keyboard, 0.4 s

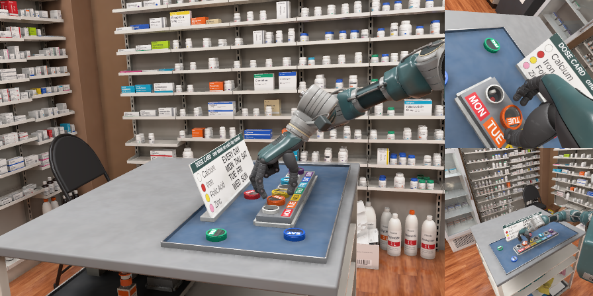R 110 321 1007, 0 100 2, -100 1 -8, 48, tips 15 14 124, 24 77 125, 6 77 125, -10 42 56, -22 41 51. Base. Camera 379, -1 21 98, 100 5 0

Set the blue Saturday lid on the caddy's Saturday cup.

> d8 r2 s68 z9 thumb 0 1 0 index -1 -1 0 ring 0 -2 5 little 0 0 4
